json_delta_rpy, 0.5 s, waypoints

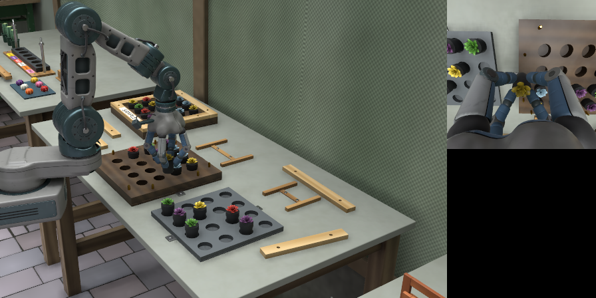R 478 19 116, 0 -1 -100, 50 87 0, 34, tips 0 -26 157, 26 0 157, 0 27 157, -26 0 157. Base. Camera 87 -1547 894, 31 85 -42, 94 -34 1

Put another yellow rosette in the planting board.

{"arm": {"position": {"x": -37.5, "y": 157.8, "z": -13.2}, "rotation": {"roll": 0.2, "pitch": 0.2, "yaw": 0.1}, "grip": 0.12, "thumb": {"thumb_x": 0.0, "thumb_y": 5.3, "thumb_z": -2.2}, "index": {"index_x": -9.1, "index_y": 0.0, "index_z": -4.1}, "middle": {"middle_x": 0.0, "middle_y": -8.6, "middle_z": -3.5}, "ring": {"ring_x": 8.1, "ring_y": 0.0, "ring_z": -3.0}}}
